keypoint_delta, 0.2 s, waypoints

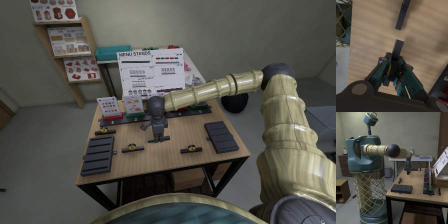R -51 630 450, 0 100 -1, -16 1 99, 15. Base. Head -19 44. Camera 672, 0 69 72, 100 0 0

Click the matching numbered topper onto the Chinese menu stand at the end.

R457473535500500506505501476 B500500500
